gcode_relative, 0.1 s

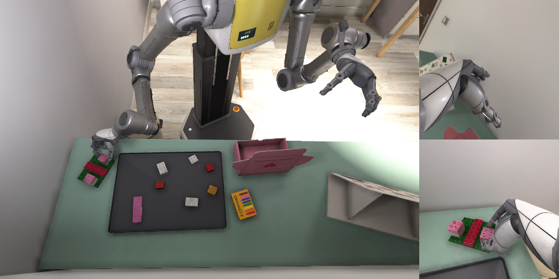R 170 -691 54, 32 -42 -85, -80 -60 -1, 23, tips 14 23 134, 17 77 135, 7 48 70, -11 46 62. L 525 15 441, 47 -86 -20, -88 -46 -10, 104, tips 9 10 133, 25 -112 135, 6 -113 135, -11 -113 131. Base. Camera 677 -520 943, -38 25 -89, 47 88 5

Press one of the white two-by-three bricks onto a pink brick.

T1 G91 G1 X6.6 Y4.9 Z8.8 A0.0 B0.0 C3.0 S29.3
T1 M100 (middle) 0.0 0.4 1.8
T1 M100 (ring) 0.0 -0.5 1.5
